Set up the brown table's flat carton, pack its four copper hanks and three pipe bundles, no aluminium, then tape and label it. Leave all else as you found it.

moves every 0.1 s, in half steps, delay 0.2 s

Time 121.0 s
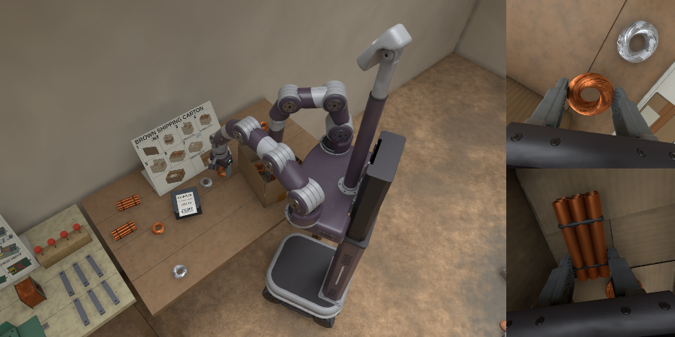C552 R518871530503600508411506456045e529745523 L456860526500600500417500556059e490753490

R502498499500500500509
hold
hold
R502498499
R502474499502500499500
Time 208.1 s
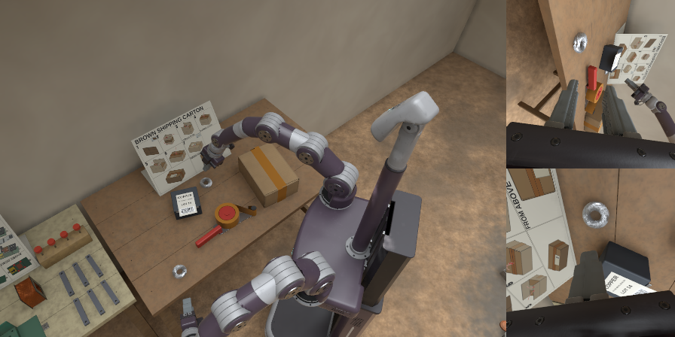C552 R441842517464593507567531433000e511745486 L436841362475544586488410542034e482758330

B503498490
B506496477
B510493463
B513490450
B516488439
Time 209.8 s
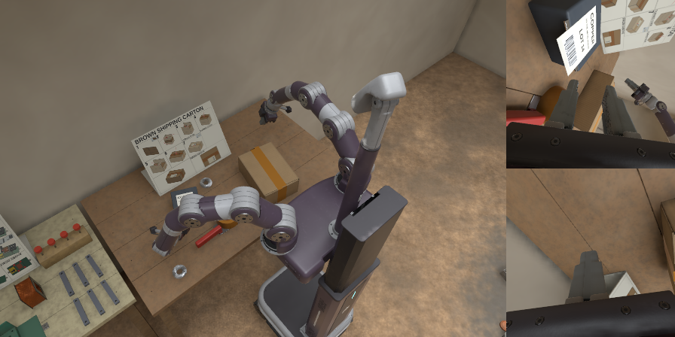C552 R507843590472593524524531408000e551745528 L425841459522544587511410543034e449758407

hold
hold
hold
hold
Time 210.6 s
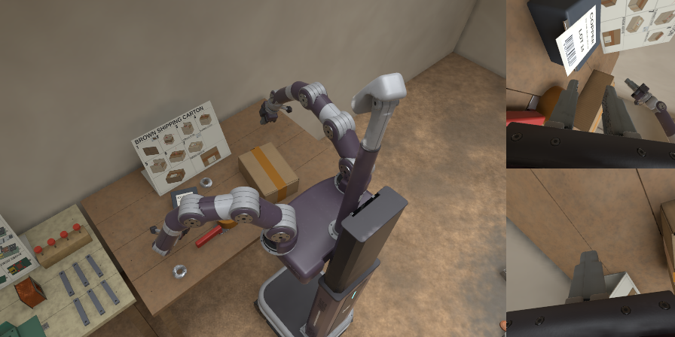C552 R507842589472593524524531408000e551745528 L425841458522544587510410543034e449758407

L491548496535498493500
L494544501531498493500
L493536509523498496500
L495522519512498497500
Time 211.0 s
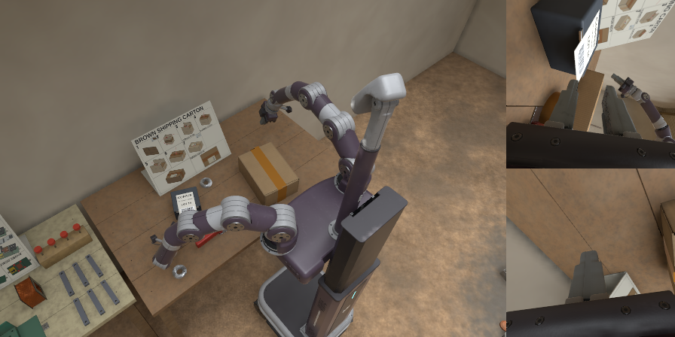C552 R506842589472593524524531408000e551745528 L423851458525521594505402521034e445780404

L494508529
L494502534
L494500529
L497498518
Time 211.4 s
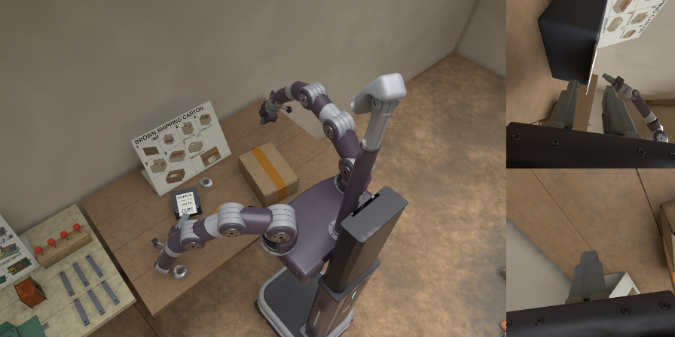C552 R507842589472593524524531408000e551745528 L421856461525511596503401510034e445793406

hold
hold
L502498499500500500466
hold
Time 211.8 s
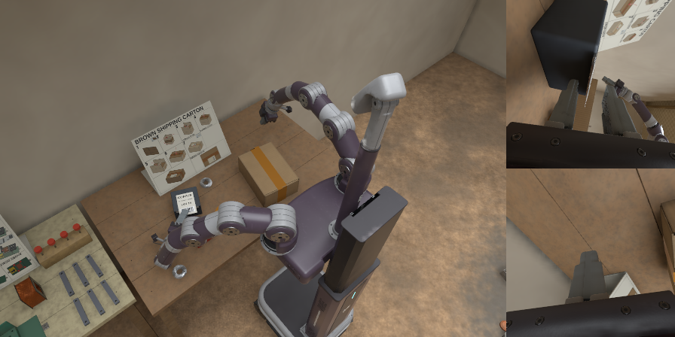C552 R507843589472593524524531408000e551745528 L420856466525511596503401510034e445794409

hold
hold
hold
hold
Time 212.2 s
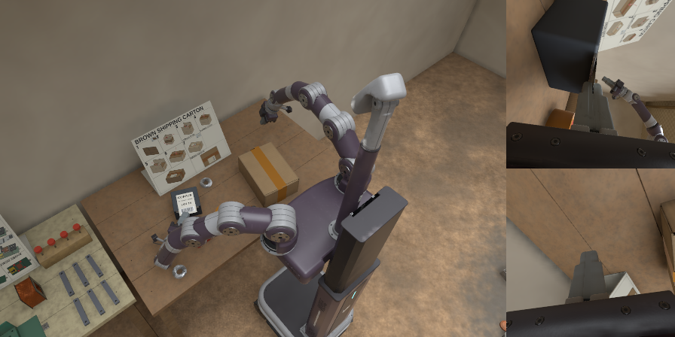C552 R507842589472593524524531408000e551745528 L420856466525510596502401510000e445794409

L503496498
L506490490
L508484482
L509478476
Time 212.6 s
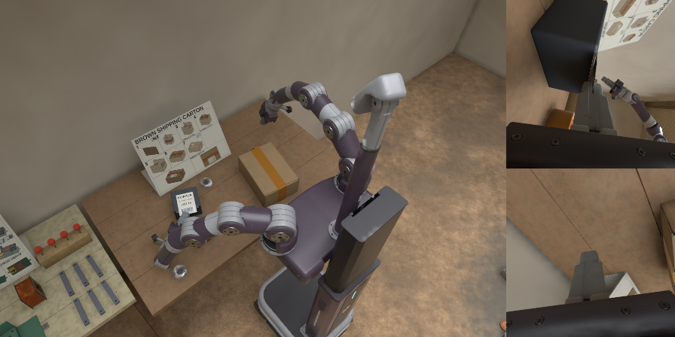C552 R507843590472593524524531408000e551745528 L420856466525510596502401510000e445794409

L509474476
L507468477
L508462479
L508454479
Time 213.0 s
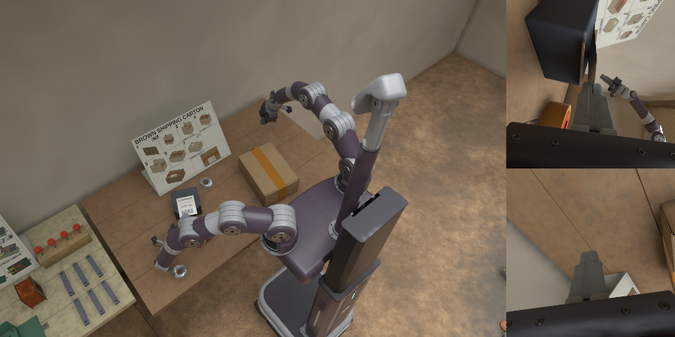C552 R507842589472593524524531408000e551745528 L421852461524511596502401510000e444789406

L508454479
L505468485
hold
hold
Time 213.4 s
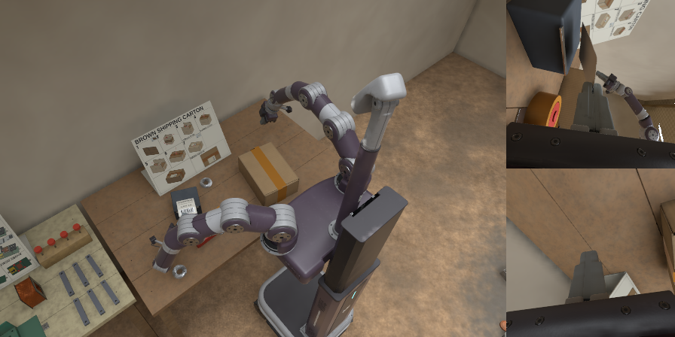C552 R507842589472593524524531408000e551745528 L423843456524511596503401511000e445780403

hold
hold
R500490444492502507500 L541484527498496501500
R498480390482504513500 L579472556497494502500
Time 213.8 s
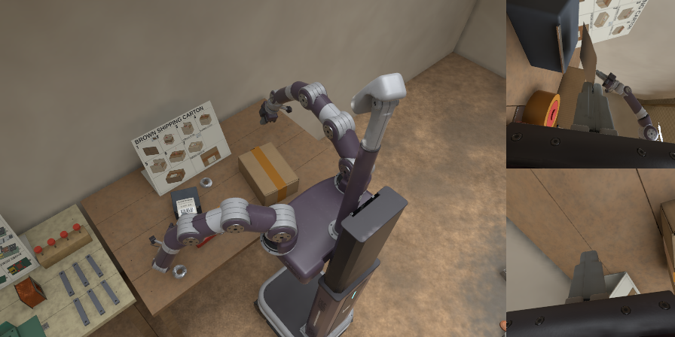C552 R507843589472593524524531408000e551745528 L422843456525511596502401511000e445779403

R500474370479504515500 L596464564494494501500
R499476368478502513500 L596464564494492501500
R497476369477502511500 L594468565494490501500
R496478368474500511500 L592472566494490501500
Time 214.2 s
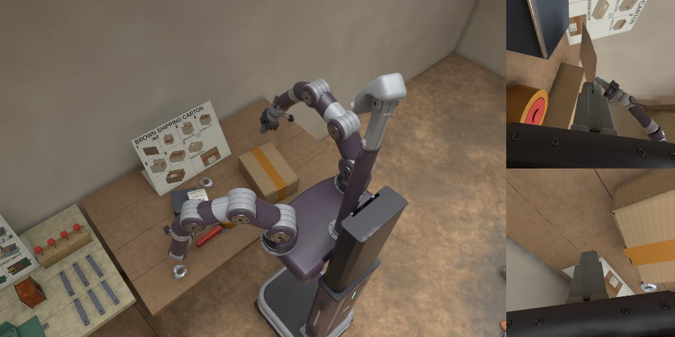C552 R506839571466593516520524405000e553735521 L435838466521513597503401513000e449767409

R497476365473496509500 L595476567494488501500
R499478373475496508500 L595478567493486500500
R501486418481496504500 L594474565493482500500
R502494471 L590470563492482502500
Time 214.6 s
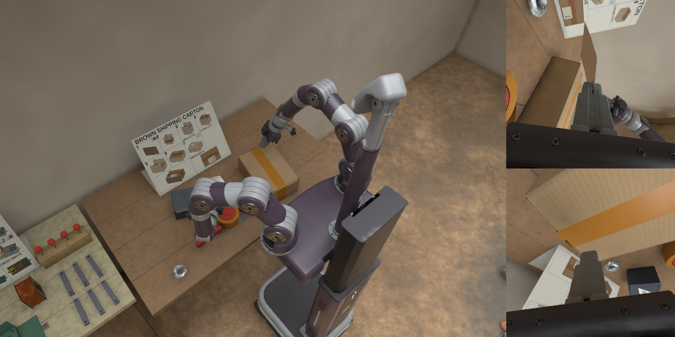C552 R505834540459591499518507402000e556726509 L457832483511519598502402519000e458755421

L590474563492484502500
L593480564494488501500
L598496561496496500500
L603510557496504500500
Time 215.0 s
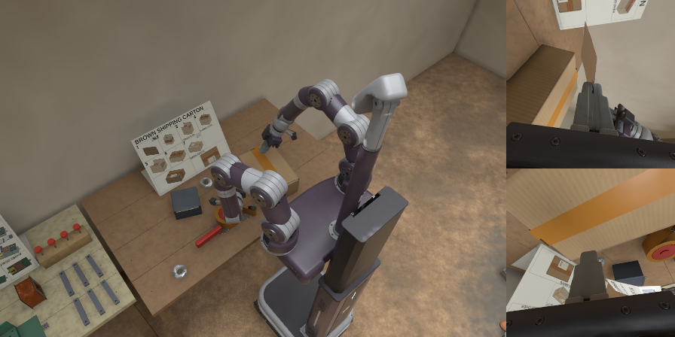C552 R505833534458591493520502402000e556724506 L476827498498524597499403524000e474746439

L604522555496508500500
R501498497 L597526550497510502500
L562518531498508501500
L522504510
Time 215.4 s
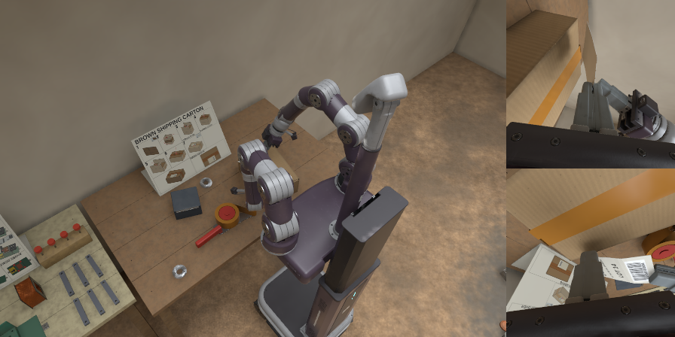C552 R505833534458591493520501402000e557724506 L498829511501527596500404527000e495745455

hold
hold
hold
hold
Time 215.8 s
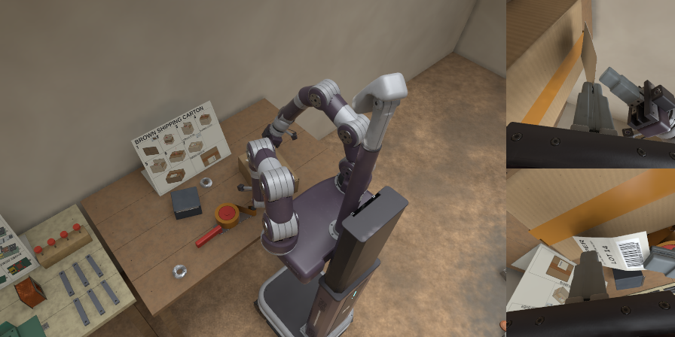C552 R505833534458590493520501402000e557724506 L503831514503528596501404528000e501747458

R483508494 L500512500500502500500
R463518489 L497526499
R454522485 L497530495
R455522487 L501528490
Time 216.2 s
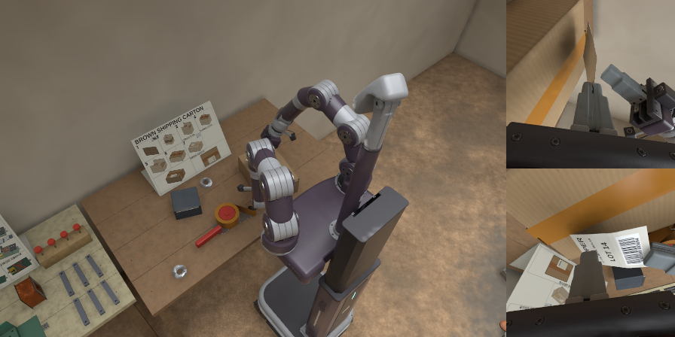C552 R504833533458590493520501402000e555725506 L503832514503528596501404528000e501748459

R466526490501502502500 L504528486
R482532492 L504526486
R492536495 L502516492
R498536497
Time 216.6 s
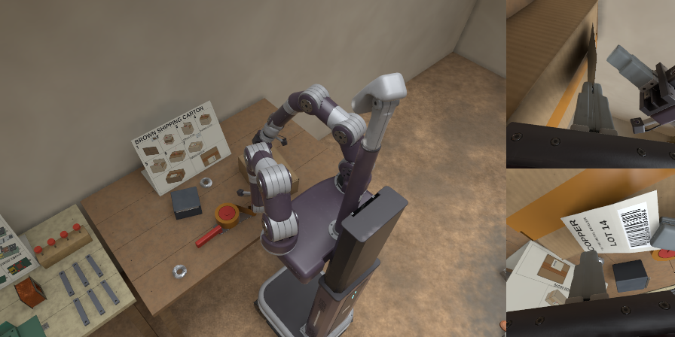C552 R494840531458591493519501402000e549730506 L503840513504528596501404528000e499755461

R499532498
R502526499
R502514499
R502504499
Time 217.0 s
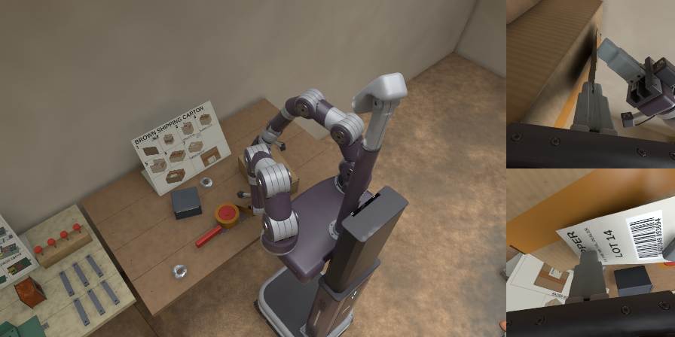C552 R493848530458590493519501402000e546736507 L503841512504528596501404528000e499757461

hold
hold
hold
hold
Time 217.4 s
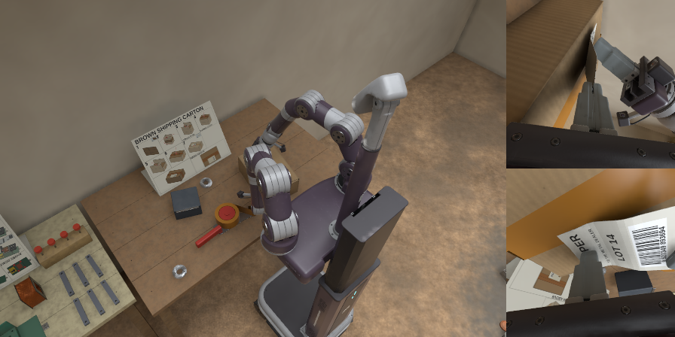C552 R493849531458590493519502402000e546738508 L503841512504528596501404528000e499757461

L501500497
hold
hold
hold
hold
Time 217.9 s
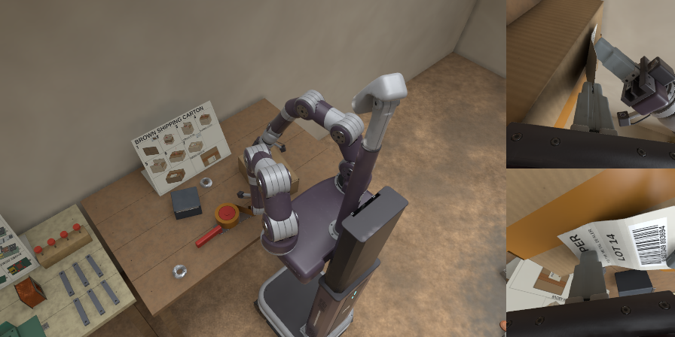C552 R493849531458590493519502402000e546738508 L503841512504528596501404528000e499757461

R501500497
R501502497
R502504499
R500504500
R500504500
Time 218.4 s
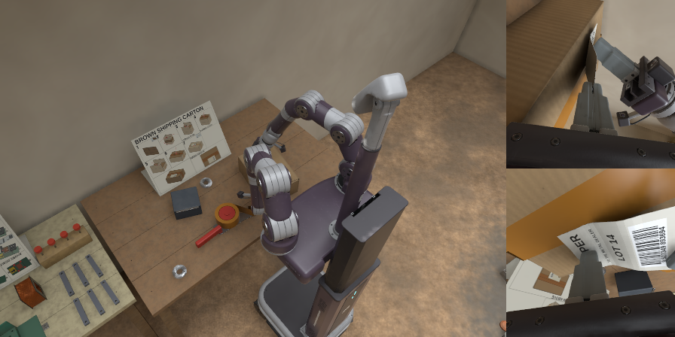C552 R493850530458590493519502402000e546738508 L503841512504528596501404528000e499757461

hold
hold
L502494499500502500510
L500492500500502500514
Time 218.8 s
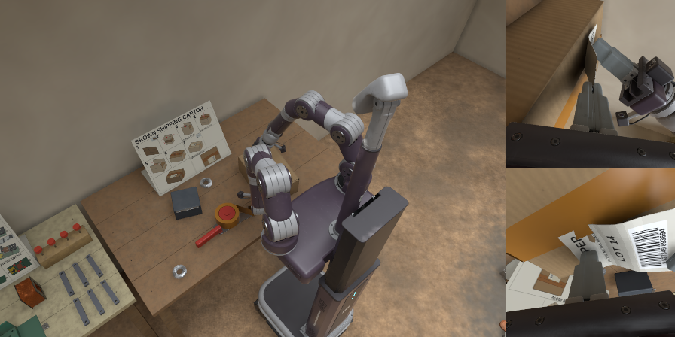C552 R493850530458590493519502402000e546739508 L503841512504528596501404528000e499757461

L500490500
L501490497
L501492481
L500494461
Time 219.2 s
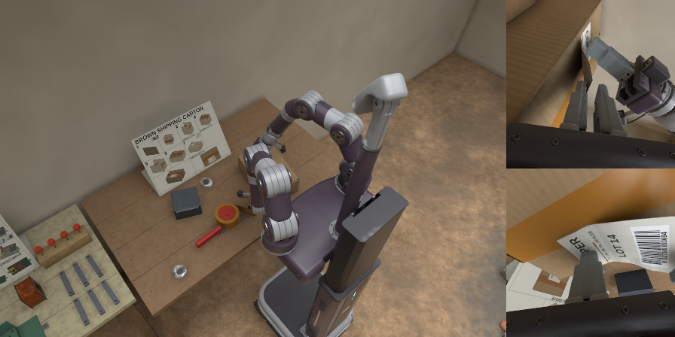C552 R493850530458590493519501402000e546739508 L503840512504528596501404528015e498756461

L498494453
R499502498 L495492452
L484482456
L468468458502500499513
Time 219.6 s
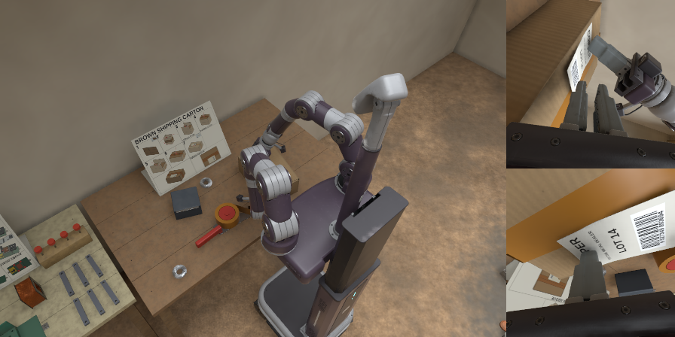C552 R493850530458590493519502402000e546739508 L502839504504528596501404528015e496755458

L453454451
L444446445502500499529
L437442437
Re500504500 L433440433502500499517e438440395
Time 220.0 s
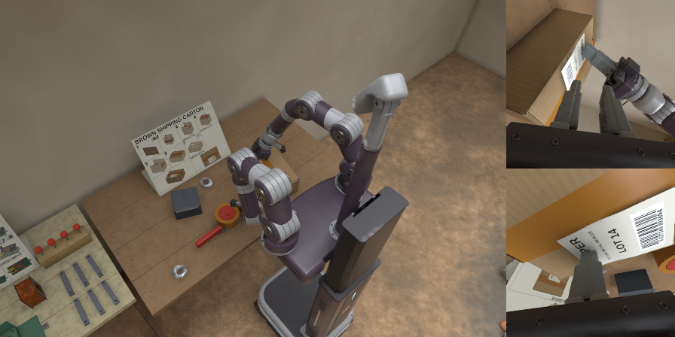C552 R493850530458590493519502402000e545739508 L494831494504528596501404528041e486750449

L431440434
L435444436
L460466459
hold
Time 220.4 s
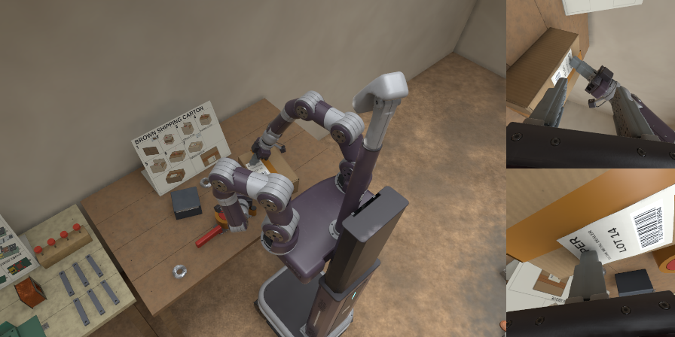C552 R493850530458590494519502402000e546739508 L480819479504528596501404528061e474737427

R502504499
hold
R502502499 L502498499
hold
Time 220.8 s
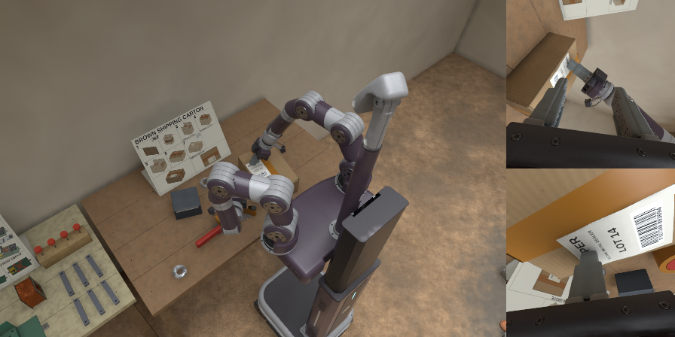C552 R493850530458590494519502402000e546739508 L477816475504528596501404528061e473732419

R504502491
R512502477
R520502463
R526502457
R524504458
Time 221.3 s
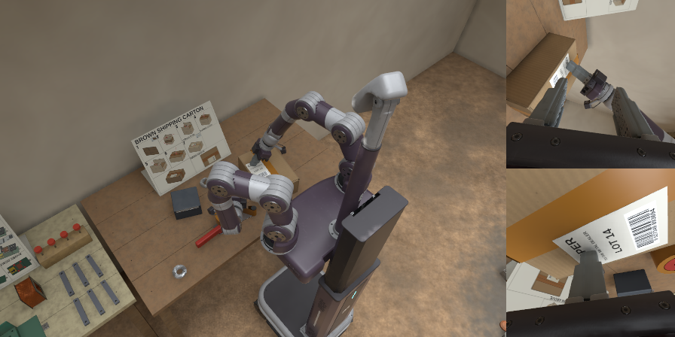C552 R494850529458590494519502402000e546739507 L477816476504528596501404528061e473732419

R524504458
R524504458
R522502459
R524504458
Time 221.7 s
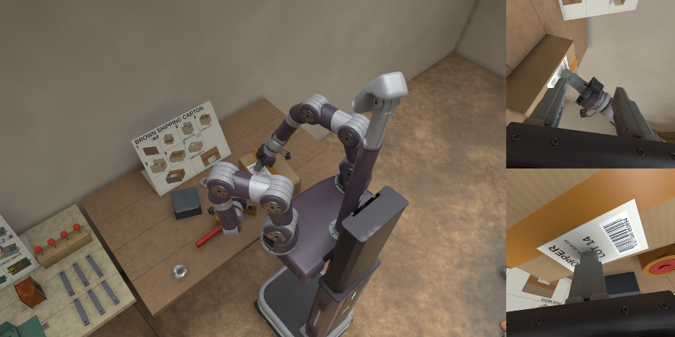C552 R498850521457590494519503402000e550737501 L477816475504528596501404528061e473732419

R524504458
R518504468
R511504484
hold
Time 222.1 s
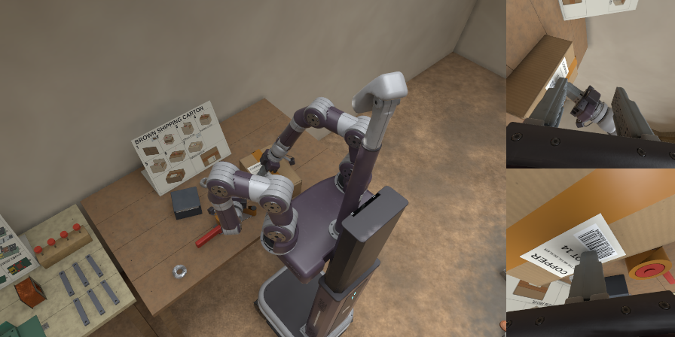C552 R503850512457590494519503402000e553736496 L477816475504528596501404528061e473732419

R504504495
hold
R505498492
R507486489
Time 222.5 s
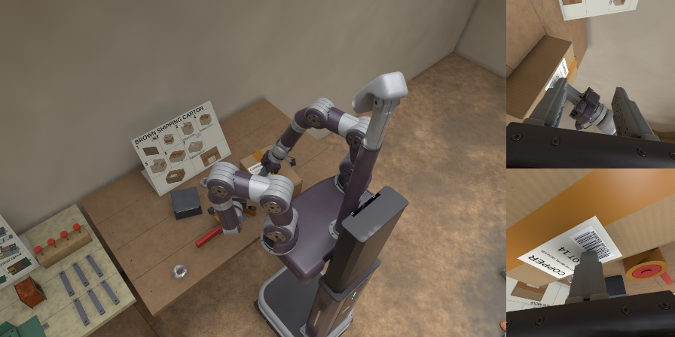C552 R503850511458590494519502402000e554736495 L477816475504528596501404528061e473732419

R512480481
R519488473
R519504473
R511516484
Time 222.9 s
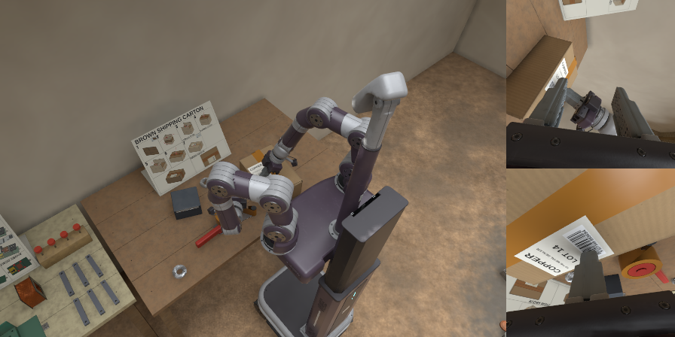C552 R505848509458591494519502402000e555734493 L477816475504528596501404528061e473732419

R504518495
hold
hold
R500504500
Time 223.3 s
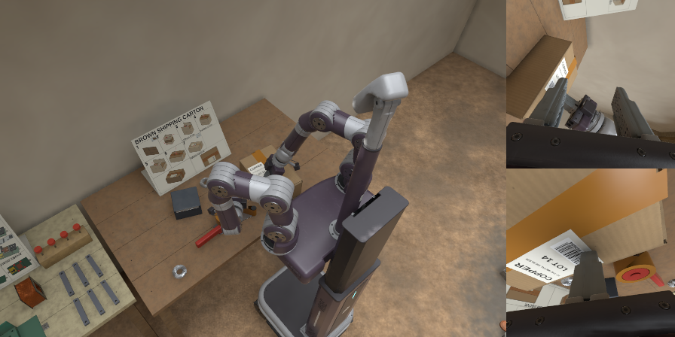C552 R507850505458590494519502402000e557735491 L477816475504528596501404528061e473732419

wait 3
R500502500
hold
hold
R503474501
R508446505500500500522
R519434517
R533434529500500500540
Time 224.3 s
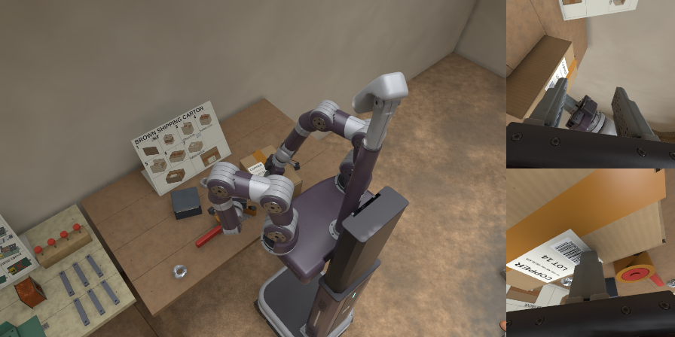C552 R507848505458591493519502402000e558734490 L477816475504528596501404528061e473732419

R544434539500500500524
R547436544500500500530
R548434546
R546438543
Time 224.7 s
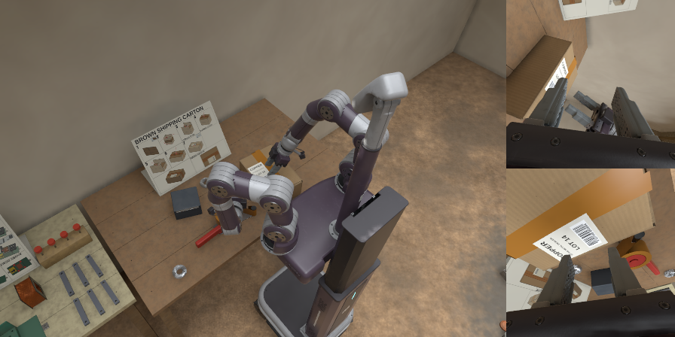C552 R513834511457590494519502402046e564722491 L477816475504528596501404528061e473732419

R531462526
R512486509
hold
hold
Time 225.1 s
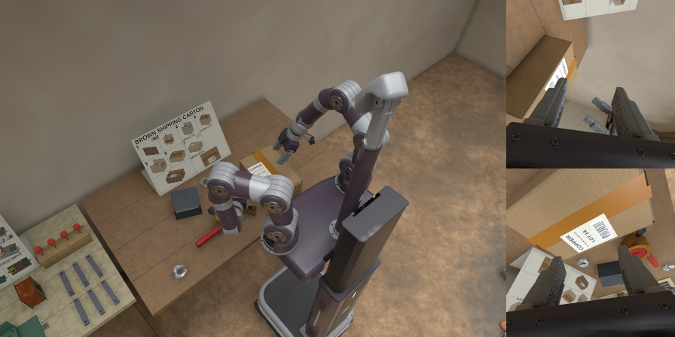C552 R522822519457590494519502402070e572713491 L477816475504528596501404528061e473732419

hold
hold
hold
hold
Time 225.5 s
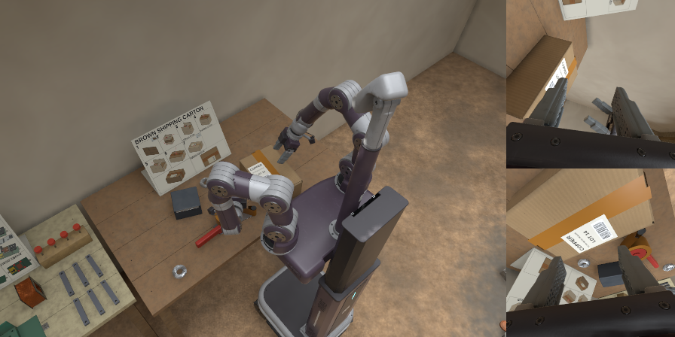C552 R522822519457590494519502402070e572713491 L477816475504528596501404528061e473732419

R502498499
hold
hold
hold
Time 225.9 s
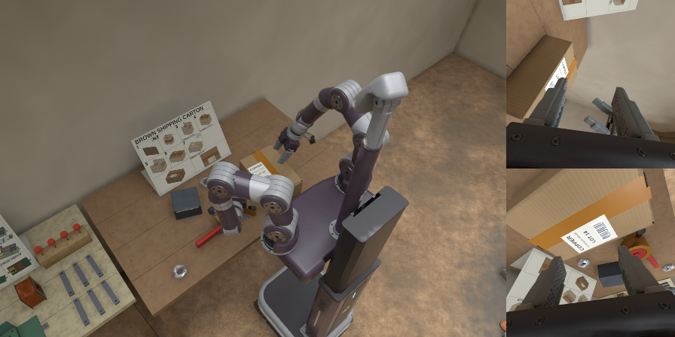C552 R522822519458590494519502402070e572713491 L477816475504528596501404528061e473732419

hold
hold
hold
hold
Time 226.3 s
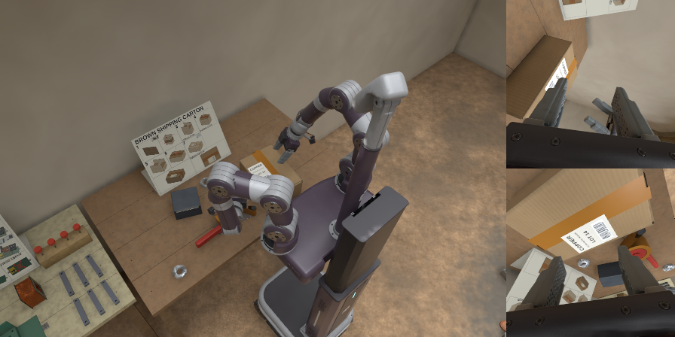C552 R522822519458590494519502402070e572713491 L477816475504528596501404528061e473732419

done
